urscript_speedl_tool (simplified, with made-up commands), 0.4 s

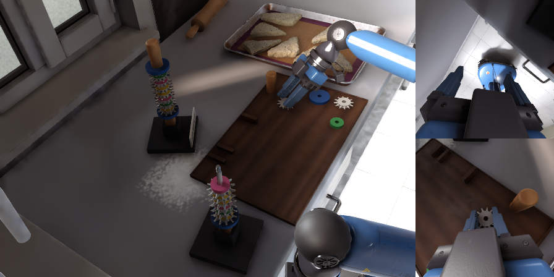R 142 787 894, -64 74 -19, -28 0 96, 34. L 104 736 293, 0 100 0, 14 0 99, 94. Base. Camera 818, -7 72 69, 99 10 0

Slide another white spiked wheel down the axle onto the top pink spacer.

right: speedl(in_tool([0.070, -0.024, -0.049, 0.00, 0.00, 0.00]), a=5)
right: rq_move(254)
left: speedl(in_tool([0.000, 0.000, 0.000, 0.00, 0.00, 0.00]), a=5)
left: rq_move(0)
set_base([0.000, 0.000, 0.000])
